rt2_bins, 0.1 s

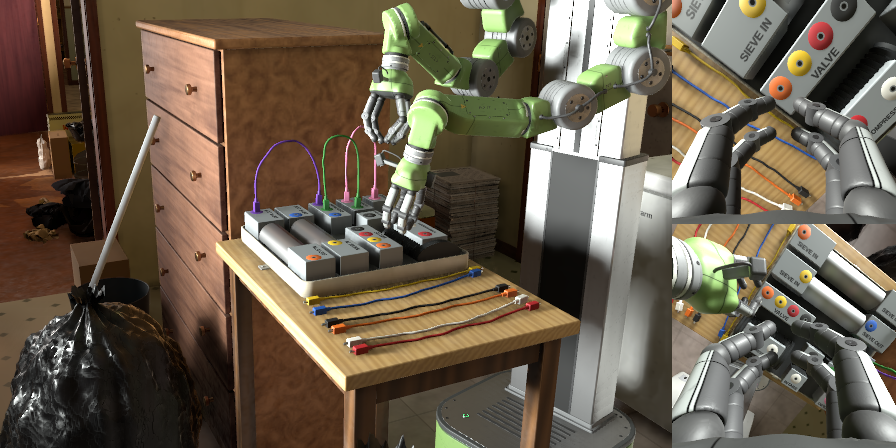R 457 -156 301, 26 11 -96, 37 -93 0, 15, tips 19 -15 147, 18 15 147, -18 15 147, -18 -15 146. L 505 -55 135, 10 -22 -97, -92 -39 0, 17, tips 18 16 147, 18 -16 147, -18 -16 146, -18 16 146. Base. Camera 1587 1033 636, -61 -73 -31, -77 64 0

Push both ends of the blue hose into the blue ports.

0 128 128 128 128 128 128 225 128 128 128 128 128 128 128 128 128 128 128 128 128 128 128 128 128 128 221 128 128 128 128 128 128 128 128 128 128 128 128 130 128 139
